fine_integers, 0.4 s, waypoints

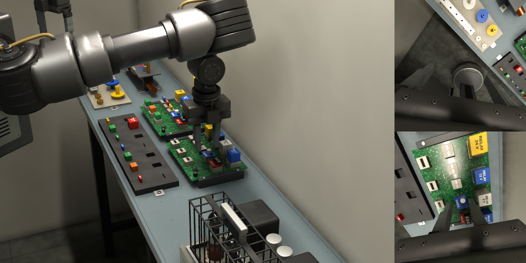R 526 -321 919, 0 0 -100, 85 -52 0, 37. L 565 266 1086, 0 0 -100, 0 -100 0, 110. Base. Camera -451 -1056 1619, 69 54 -48, 61 -79 -2
52636,-32062,91905,27377,15391,-11,3663,56488,26614,108583,-31412,-1,16,11000,0,0,0

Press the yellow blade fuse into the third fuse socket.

52697,-16146,93232,27365,15393,-38,2263,56470,26662,108580,-31416,-1,6,11000,5,0,6
